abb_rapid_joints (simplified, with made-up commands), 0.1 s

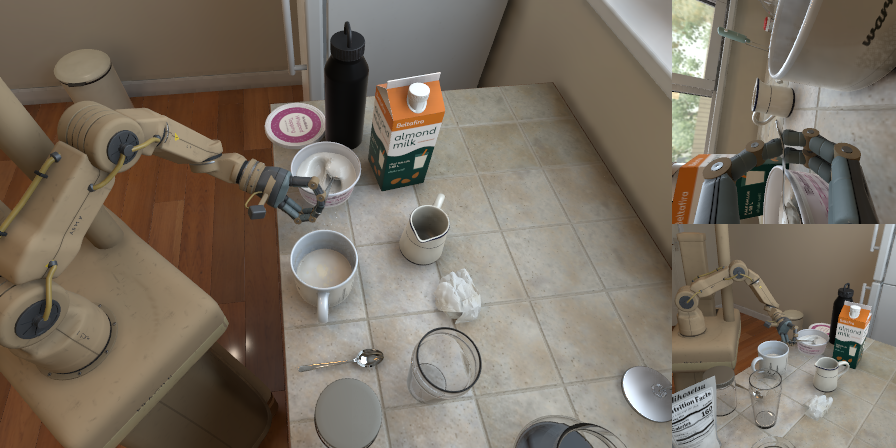R joints -98 55 93 -115 82 -75, 215 417 74, 90 33 -28, -15 -38 -91, 0, tips 0 -7 108, 10 4 109, -10 5 109. Torso joints 458. Camera 488 89 680, -33 44 -84, 79 61 1
MoveAbsJ [-98.0,55.3,92.8,-115.1,82.3,-74.9], v10, fine, tool0;
g_MoveTo 0.0;
Set_thumb [0.0,-6.9,108.2];
Set_index [9.7,4.3,109.1];
Set_middle [-9.7,4.6,109.0];
Set_torso [457.6];

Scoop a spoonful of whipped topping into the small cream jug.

MoveAbsJ [-97.7,49.0,99.4,-114.3,79.2,-66.3], v300, fine, tool0;
Set_thumb [0.0,9.0,92.3];
Set_index [9.7,-6.7,102.5];
Set_middle [-9.7,-8.7,99.9];
